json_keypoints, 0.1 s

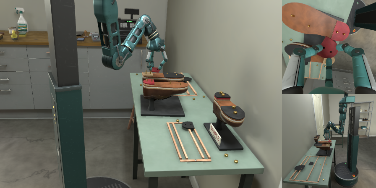R 372 58 246, 0 1 -100, -80 61 0, 44, tips 0 -29 152, 27 16 153, -27 15 152. Base. Camera -288 -1155 657, 40 83 -39, 91 -42 3
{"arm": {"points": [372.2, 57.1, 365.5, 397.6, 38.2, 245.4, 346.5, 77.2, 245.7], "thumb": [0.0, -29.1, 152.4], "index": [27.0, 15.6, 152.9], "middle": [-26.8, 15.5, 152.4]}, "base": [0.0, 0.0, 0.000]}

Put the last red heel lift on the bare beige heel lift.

{"arm": {"points": [377.6, 99.2, 359.4, 398.4, 87.4, 239.3, 356.2, 112.1, 239.6], "thumb": [0.0, -20.0, 149.4], "index": [13.1, 7.7, 147.8], "middle": [-13.8, 7.5, 147.4]}, "base": [-0.2, 0.0, 0.000]}
